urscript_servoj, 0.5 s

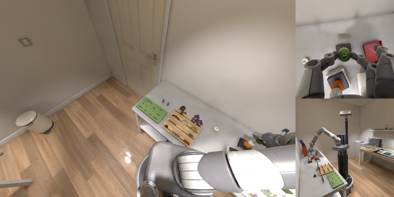R joints 74 48 14 97 -3 18 55, 393 -579 166, 30 -23 -93, -61 -79 0, 34, tips 0 -31 176, 30 95 177, 0 27 178, -30 94 176. Torso joints 902. Base. Camera 10 174 961, 56 14 -81, 25 -97 0
servoj([1.2944, 0.8439, 0.2359, 1.6954, -0.0588, 0.3153, 0.9667])
rq_move(197)
set_thumb([0.000, -0.031, 0.176])
set_index([0.030, 0.095, 0.177])
set_middle([0.000, 0.027, 0.178])
set_ring([-0.030, 0.094, 0.176])
set_torso([0.902])
set_base([0.000, 0.000, 0.0000])

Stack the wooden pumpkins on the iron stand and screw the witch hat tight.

servoj([1.2973, 0.8570, 0.2398, 1.6897, -0.0601, 0.3097, 0.9585])
rq_move(222)
set_thumb([0.000, -0.016, 0.172])
set_middle([0.000, 0.006, 0.170])
set_base([0.000, 0.000, -0.0005])
